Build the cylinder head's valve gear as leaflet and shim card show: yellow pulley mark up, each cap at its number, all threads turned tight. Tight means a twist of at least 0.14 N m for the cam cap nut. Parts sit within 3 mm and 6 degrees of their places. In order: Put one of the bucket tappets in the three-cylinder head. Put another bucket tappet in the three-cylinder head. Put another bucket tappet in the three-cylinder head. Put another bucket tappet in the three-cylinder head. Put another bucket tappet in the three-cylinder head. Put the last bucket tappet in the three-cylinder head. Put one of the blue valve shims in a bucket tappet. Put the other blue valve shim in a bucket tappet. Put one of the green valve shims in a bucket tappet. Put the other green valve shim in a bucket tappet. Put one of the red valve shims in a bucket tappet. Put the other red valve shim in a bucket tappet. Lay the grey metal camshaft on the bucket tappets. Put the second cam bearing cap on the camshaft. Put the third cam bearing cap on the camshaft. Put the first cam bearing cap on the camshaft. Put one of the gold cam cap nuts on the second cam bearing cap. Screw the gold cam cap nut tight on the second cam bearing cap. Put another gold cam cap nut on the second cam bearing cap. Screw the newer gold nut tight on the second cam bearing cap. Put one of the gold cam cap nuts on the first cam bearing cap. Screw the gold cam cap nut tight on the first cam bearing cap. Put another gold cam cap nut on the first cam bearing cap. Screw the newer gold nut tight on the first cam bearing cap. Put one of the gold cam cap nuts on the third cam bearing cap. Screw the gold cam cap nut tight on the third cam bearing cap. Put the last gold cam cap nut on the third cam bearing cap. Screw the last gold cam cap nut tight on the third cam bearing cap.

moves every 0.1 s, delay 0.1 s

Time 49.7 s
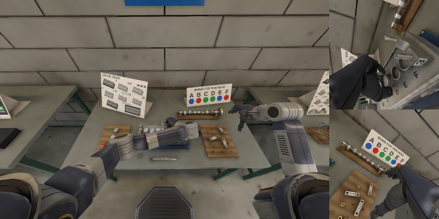C549 R596624339500600500499500600096t515488623i521606624m504606625r487607622l472604602e607611246 L505657343448585499502500400025t515481624i515425626m506457570r490459562l478460556e456612295 E500549

L499490499m500500503r500500502l500500502e500495505
L498480499m500500502r500500502e499492507
L496471500r500500502e498491508
L494465500500499499500l501500501e496491509
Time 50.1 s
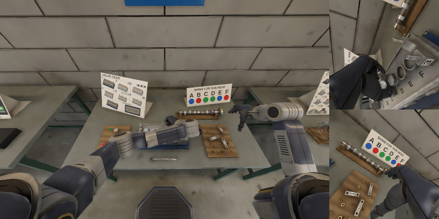C549 R596624339500600500499500600096t515488623i521606624m504606625r487607622l472604602e607611246 L504651343448585499502500400026t515481624i515425626m506457574r490459565l478460558e455611297 E500549

L490466500r500501501
L485472500500499498500
L477482502501499497500l500501501
L468492503501499497500
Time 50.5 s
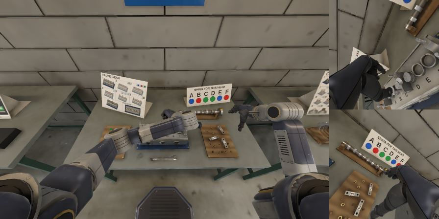C549 R596624339500600500499500600096t515488623i521606624m504606625r487607622l472604602e607611246 L499638344450587499503501400026t515481624i515425626m506457574r490460566l479460559e452608300 E500549

L457498503500498494500
L448500505500497491500e453514481
L444502506501497490500e452514475
L444504505501497491500e456514469
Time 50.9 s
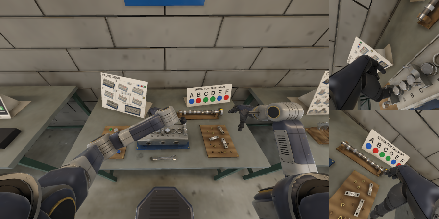C549 R596624339500600500499500600096t515488623i521606624m504606625r487607622l472604602e607611246 L480637346460592498506501400026t515481624i515425626m506457574r490460566l479461560e435612294 E500549

L446506505501497491500e462514464
L446509505501497491500e468514461
L446513505501497492500e474513459
L447515505501497492500e481512459
